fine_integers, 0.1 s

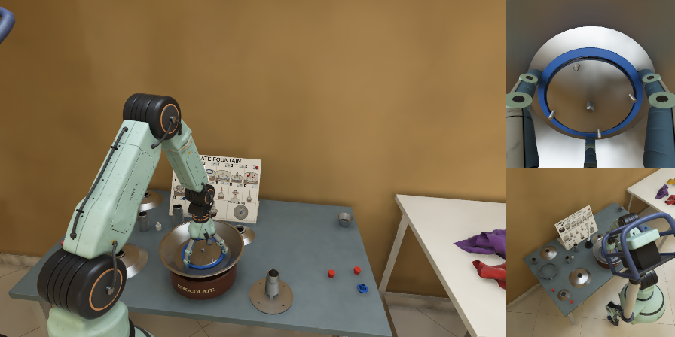R 394 -130 116, 0 0 -100, 0 100 0, 142, tips 0 -83 145, 72 41 146, -73 42 145. Base. Camera -441 -356 913, 88 6 -47, 9 -100 4
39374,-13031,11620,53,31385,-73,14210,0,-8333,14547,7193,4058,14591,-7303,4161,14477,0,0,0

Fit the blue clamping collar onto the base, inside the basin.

39377,-13032,11635,49,31383,-75,13552,100,-6746,15024,5445,2743,15106,-5905,3228,14984,11,-3,-1
